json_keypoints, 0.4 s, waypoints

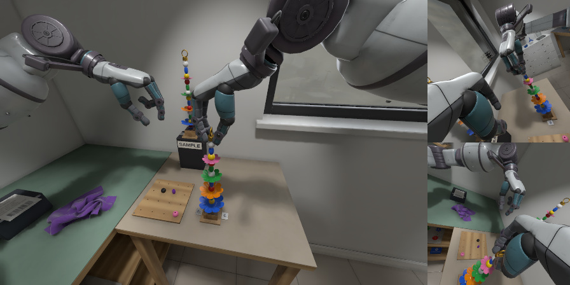R 564 70 1111, 2 5 -100, 49 87 5, 5, tips 21 46 152, 34 72 154, 9 71 154. L 636 267 1123, 10 -27 -96, -33 90 -29, 13, tips 21 -34 153, 23 -82 155, 8 -54 93. Base. Head 10 30. Camera 263 15 1270, 85 15 -50, 17 -99 0
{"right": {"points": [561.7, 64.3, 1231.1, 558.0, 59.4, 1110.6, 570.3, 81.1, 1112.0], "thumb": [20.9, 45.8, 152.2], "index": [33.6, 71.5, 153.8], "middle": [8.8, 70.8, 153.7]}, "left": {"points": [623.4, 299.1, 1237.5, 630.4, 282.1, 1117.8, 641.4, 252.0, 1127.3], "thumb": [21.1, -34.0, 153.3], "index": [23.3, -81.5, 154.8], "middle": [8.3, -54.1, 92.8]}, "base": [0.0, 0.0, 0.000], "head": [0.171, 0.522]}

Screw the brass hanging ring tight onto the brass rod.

{"right": {"points": [557.1, 66.4, 1231.3, 554.5, 65.4, 1110.9, 570.6, 77.2, 1112.1], "thumb": [23.2, 65.8, 144.5], "index": [31.5, 61.4, 150.1], "middle": [8.1, 60.2, 148.8]}, "left": {"points": [623.2, 299.6, 1236.8, 630.2, 282.8, 1117.0, 641.1, 252.6, 1126.6], "thumb": [21.2, -33.5, 153.3], "index": [23.2, -81.3, 154.8], "middle": [8.3, -54.2, 93.0]}, "base": [0.0, -0.1, 0.000]}
